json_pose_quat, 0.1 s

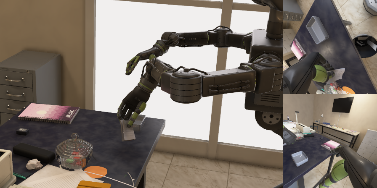R 531 -120 138, 0 55 -83, 88 40 27, 96, tips 15 -12 123, 21 106 124, 4 106 125, -13 107 122, -28 104 102. L 489 264 75, 17 79 -58, -49 58 65, 0, tips 15 -37 125, 20 -51 126, 5 -49 126, -13 -47 122, -28 -49 109. Camera 130 1742 756, 20 -92 -35, -97 -23 4
{"right": {"position": [0.531, -0.120, 0.138], "rotation": [0.147, -0.487, -0.825, -0.248], "gripper": 0.096, "thumb": [0.015, -0.012, 0.123], "index": [0.021, 0.106, 0.124], "middle": [0.004, 0.106, 0.125], "ring": [-0.013, 0.107, 0.122], "little": [-0.028, 0.104, 0.102]}, "left": {"position": [0.489, 0.264, 0.075], "rotation": [0.192, -0.192, 0.868, 0.415], "gripper": 0.000, "thumb": [0.015, -0.037, 0.125], "index": [0.020, -0.051, 0.126], "middle": [0.005, -0.049, 0.126], "ring": [-0.013, -0.047, 0.122], "little": [-0.028, -0.049, 0.109]}}

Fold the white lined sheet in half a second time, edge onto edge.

{"left": {"position": [0.494, 0.259, 0.057], "rotation": [0.190, -0.189, 0.866, 0.423], "thumb": [0.017, -0.057, 0.117], "index": [0.020, -0.038, 0.120], "middle": [0.004, -0.043, 0.123], "ring": [-0.012, -0.047, 0.121]}}
